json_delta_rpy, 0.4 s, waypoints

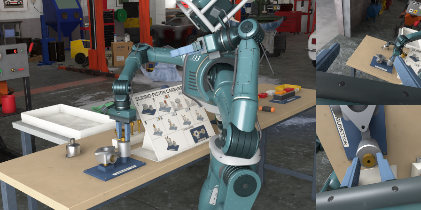R 399 -122 119, 0 -1 -100, 74 -67 0, 33. L 188 294 512, 84 -46 -29, -49 -87 -6, 110. Base. Camera 308 1535 659, -3 -97 -24, -100 4 -2

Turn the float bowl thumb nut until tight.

{"right": {"position": {"x": 0.0, "y": -0.1, "z": 0.5}, "rotation": {"roll": 0.4, "pitch": 0.3, "yaw": 47.6}}, "left": {"position": {"x": 0.0, "y": -0.1, "z": 0.0}}, "base": {"forward": 0.0, "left": 0.1, "turn_left": 0.0}}
